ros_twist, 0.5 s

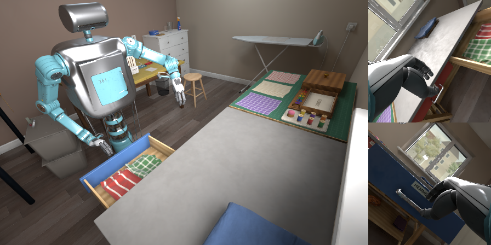R 264 -218 717, 71 3 -71, 71 3 71, 33, tips 15 23 125, 21 71 126, 4 70 125. L 505 197 952, 0 0 -100, -91 42 0, 34, tips 15 -23 124, 21 -71 125, 4 -71 125. Base. Camera 1135 -499 1461, -53 61 -58, 78 62 -7

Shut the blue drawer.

right_twist: {linear: {x: 0.016, y: 0.000, z: -0.017}, angular: {x: 0.00, y: 0.00, z: 0.00}}
right_gripper: {position: 0.033}
right_thumb: {thumb_x: 0.000, thumb_y: 0.000, thumb_z: 0.000}
right_index: {index_x: 0.000, index_y: 0.000, index_z: 0.000}
right_middle: {middle_x: 0.000, middle_y: 0.000, middle_z: 0.000}
left_twist: {linear: {x: 0.000, y: 0.000, z: 0.000}, angular: {x: 0.00, y: 0.00, z: 0.00}}
left_gripper: {position: 0.034}
left_thumb: {thumb_x: 0.000, thumb_y: 0.000, thumb_z: 0.000}
left_index: {index_x: 0.000, index_y: 0.000, index_z: 0.000}
left_middle: {middle_x: 0.000, middle_y: 0.000, middle_z: 0.000}
cmd_vel: {linear: {x: 0.000, y: 0.000}, angular: {z: 0.000}}
